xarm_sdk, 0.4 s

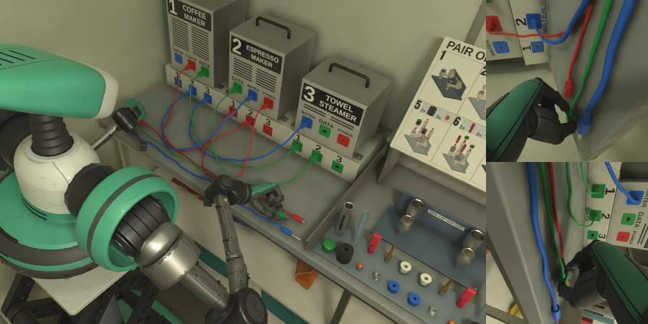R 445 -293 16, 16 -74 -65, 98 21 0, 2, tips 15 35 123, 16 60 124, 7 44 64, -10 41 57, -22 41 51. L 448 355 16, 0 77 -63, -100 0 1, 1, tips 15 -36 124, 17 -60 126, 7 -44 70, -10 -40 62, -21 -40 56. Base. Camera -240 -652 983, 57 41 -71, 62 -79 4
right.set_servo_cartesian([445.4, -293.2, 15.9, -179.7, 49.3, 102.4])
right.set_gripper_position(17)
right.move_thumb(15.1, 35.0, 122.8)
right.move_index(16.3, 59.8, 124.2)
right.move_middle(6.8, 44.1, 63.6)
right.move_ring(-9.7, 41.4, 56.8)
right.move_little(-21.6, 40.9, 51.5)
left.set_servo_cartesian([448.3, 355.3, 15.5, 179.2, 50.7, -90.8])
left.set_gripper_position(8)
left.move_thumb(14.9, -35.9, 124.1)
left.move_index(17.1, -59.9, 126.1)
left.move_middle(6.7, -43.6, 69.5)
left.move_ring(-9.5, -40.0, 61.6)
left.move_little(-20.6, -39.8, 55.6)
base.move(0.0, 0.0, 0.0)

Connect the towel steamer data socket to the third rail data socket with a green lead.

right.set_servo_cartesian([445.1, -292.0, 52.9, -179.7, 49.4, 102.3])
right.set_gripper_position(0)
right.move_thumb(15.6, 39.5, 121.9)
right.move_index(15.9, 55.9, 123.0)
right.move_middle(6.8, 44.6, 63.0)
right.move_ring(-10.7, 42.6, 55.7)
right.move_little(-21.4, 41.4, 51.0)
left.set_servo_cartesian([448.1, 353.9, 51.8, 179.2, 50.6, -90.8])
left.set_gripper_position(0)
left.move_thumb(16.3, -45.3, 121.7)
left.move_index(17.1, -49.8, 123.1)
left.move_middle(6.7, -43.7, 64.7)
left.move_ring(-9.5, -40.0, 58.6)
left.move_little(-21.0, -40.6, 52.2)
base.move(0.1, 0.0, 0.0)
